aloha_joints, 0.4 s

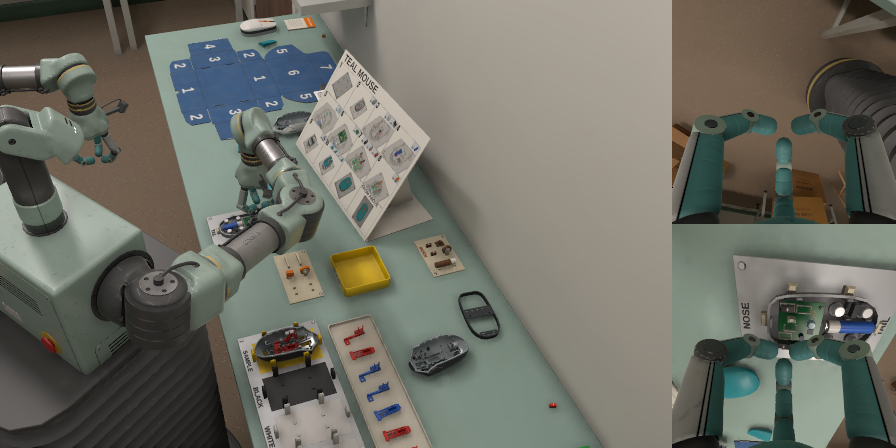R joints 78 3 -80 70 -144 116 87, 546 37 41, 0 0 -100, -48 88 0, 11, tips 0 -16 133, 12 8 133, -10 5 131. L joints 113 75 -110 123 -119 108 -61, 372 383 133, 0 0 -100, 28 -96 0, 18, tips 0 17 133, 14 -9 133, -15 -9 132. Torso joints 313. Base. Camera -339 -817 1175, 59 41 -70, 59 -81 1
[1.967, 1.316, -1.914, 2.151, -2.072, 1.876, -1.068, 0.13, 0.000, 0.017, 0.133, 0.014, -0.009, 0.133, -0.015, -0.009, 0.132, 1.359, 0.050, -1.390, 1.216, -2.505, 2.026, 1.526, 0.08, 0.000, -0.016, 0.133, 0.012, 0.008, 0.133, -0.010, 0.005, 0.131, 0.313, 0.000, 0.000, 0.000]

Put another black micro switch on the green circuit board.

[1.967, 1.316, -1.914, 2.151, -2.072, 1.876, -1.069, 0.13, 0.000, 0.017, 0.133, 0.015, -0.009, 0.133, -0.015, -0.009, 0.133, 1.342, 0.056, -1.403, 1.218, -2.481, 1.991, 1.437, 0.00, 0.000, -0.013, 0.131, 0.010, 0.004, 0.130, -0.009, 0.006, 0.130, 0.313, 0.000, 0.000, 0.000]
